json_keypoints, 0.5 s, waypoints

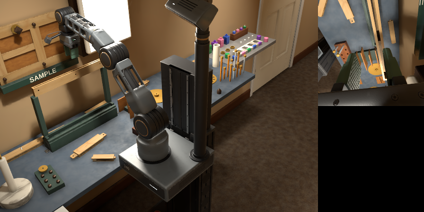R 81 -516 1271, 4 0 -100, -3 -100 0, 40. Base. Camera 822 876 1964, -56 -61 -56, -71 70 -5
{"arm": {"points": [77.1, -516.1, 1390.9, 82.2, -486.3, 1271.0, 80.6, -546.1, 1271.0]}, "base": [0.0, 0.0, 0.000]}

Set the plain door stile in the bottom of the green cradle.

{"arm": {"points": [103.2, -532.9, 1294.0, 104.5, -503.9, 1173.8, 104.2, -563.7, 1174.3]}, "base": [0.2, 0.0, 0.000]}
